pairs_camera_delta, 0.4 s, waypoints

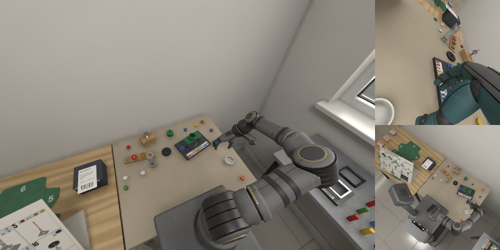R 182 116 803, -4 69 73, -100 0 -5, 56, tips 13 5 105, 18 74 105, 3 74 105. Base. Camera 751, 0 -67 -74

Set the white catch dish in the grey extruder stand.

position x=+40 y=+46 z=-13 rotation rx=-0.5 ry=-5.7 rz=-6.6 grip=+1 thumb thumb_x=+0 thumb_y=+0 thumb_z=+0 index index_x=+0 index_y=+0 index_z=+0 middle middle_x=+0 middle_y=+0 middle_z=+0 | base forward=+0 left=+0 turn_left=+0.0
